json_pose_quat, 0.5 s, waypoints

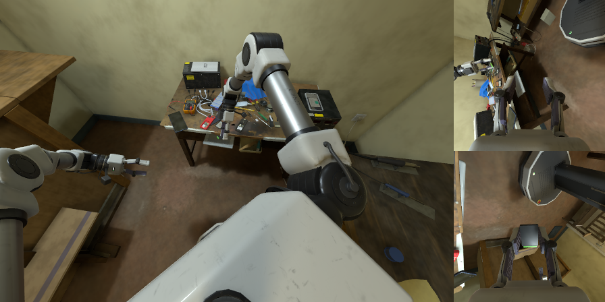R 523 -336 100, -36 45 -82, -84 22 49, 33. L 569 70 125, -42 -72 -55, -5 63 -78, 52. Camera 113 -43 739, 43 -32 -84, -60 -80 0
{"right": {"position": [0.523, -0.336, 0.100], "rotation": [0.017, 0.547, -0.781, -0.300], "gripper": 0.033}, "left": {"position": [0.569, 0.070, 0.125], "rotation": [0.206, -0.069, -0.878, 0.427], "gripper": 0.052}}

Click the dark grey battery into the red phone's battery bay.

{"right": {"position": [0.524, -0.126, 0.115], "rotation": [0.066, 0.373, -0.763, -0.523], "gripper": 0.000}, "left": {"position": [0.558, 0.044, 0.129], "rotation": [0.100, -0.229, -0.741, 0.624]}}
